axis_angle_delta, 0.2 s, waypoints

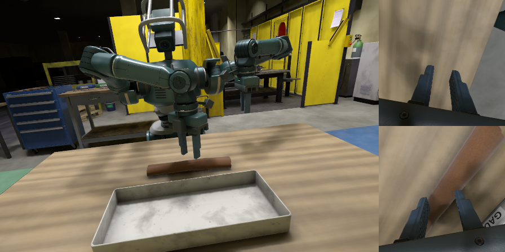R 505 -6 914, 1 0 -100, 77 64 1, 39. L 364 238 983, 0 0 -100, -99 10 0, 25. Base. Camera 1004 -79 1172, -93 14 -33, 18 98 -9

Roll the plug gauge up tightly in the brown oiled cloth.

right position: -1.5 0.2 -1.2; rotation: -0.12 0.99 -0.03 0.2
left position: 0.0 0.0 0.0
base: 0.0 0.0 0.0
